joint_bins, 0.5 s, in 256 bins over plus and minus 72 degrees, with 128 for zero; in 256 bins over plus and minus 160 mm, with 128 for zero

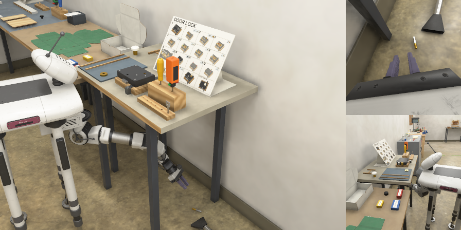R joints 33 87 -141 88 -140 65 138, 803 -121 126, 45 -53 -72, -76 -65 1, 24. Torso joints 135. Base. Camera -15 -1681 1691, 37 78 -51, 90 -43 0

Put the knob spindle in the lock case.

141 110 134 103 116 117 115 55 128 128 128 128
